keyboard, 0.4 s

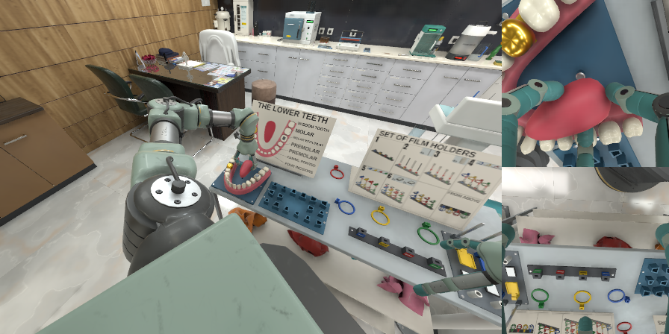R 405 391 59, 0 100 0, -58 0 82, 142, tips 0 -82 147, 71 41 147, -71 41 147. L -15 575 575, 0 100 0, 41 0 91, 49, tips 0 31 146, 28 -16 146, -29 -17 146. Base. Head 54 46. Camera 646, 0 72 69, 100 0 0

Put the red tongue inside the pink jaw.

L> a1 f17 w1 x15
